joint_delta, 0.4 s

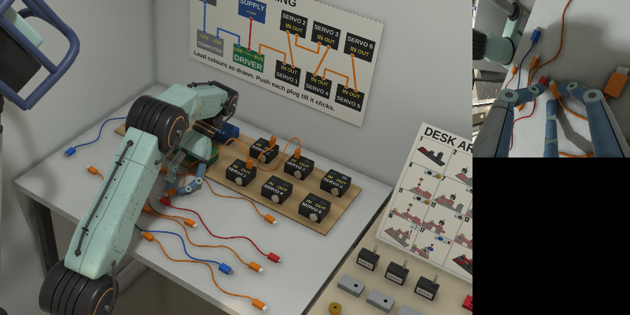R joints -9 33 72 7 108 10, 407 99 25, -73 3 -68, 68 0 -73, 24, tips 0 -21 147, 17 11 146, -17 10 146. Torso joints 56. Base. Camera -564 -673 1152, 66 40 -64, 56 -83 5

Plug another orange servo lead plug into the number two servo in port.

R501503509499487497502t500500501i501501501m498502501
